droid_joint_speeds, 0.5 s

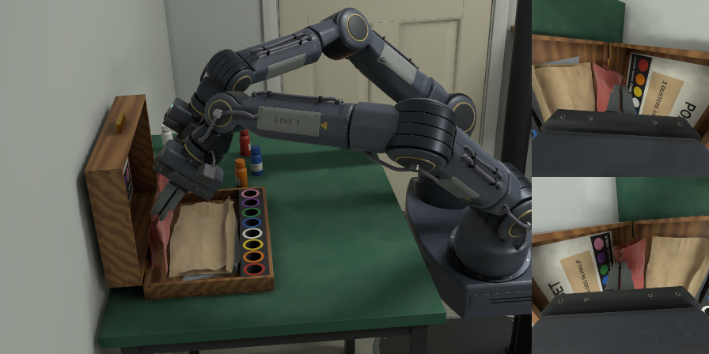R joints -26 54 14 50 -54 61 -44, 685 45 136, 61 1 -79, -79 0 -61, 3. L joints 21 40 48 70 -66 57 -59, 685 233 132, 62 1 -79, 79 1 62, 3. Torso joints 317. Base. Camera 508 1302 734, -1 -89 -46, -100 4 -6

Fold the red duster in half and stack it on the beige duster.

[-0.01, -0.10, -0.03, 0.28, -0.03, -0.10, 0.16, 1.00, 0.08, -0.09, -0.01, 0.23, 0.00, -0.10, 0.11, 0.97, 0.000, 0.000, 0.000, 0.000]
